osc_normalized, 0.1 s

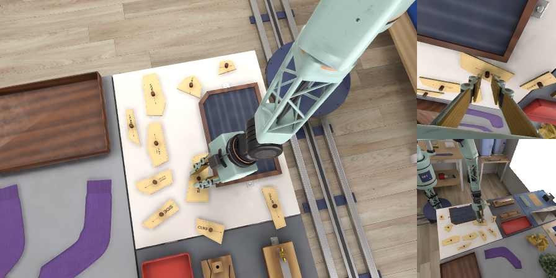R 920 118 46, 46 -19 -87, 37 93 0, 30. Base. Camera 1006 242 1033, -19 -20 -96, -77 64 2

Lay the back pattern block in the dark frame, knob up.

[-0.002, 0.001, -0.012, 0.000, 0.000, 0.000, 0.66, 0.000, 0.000, 0.000]
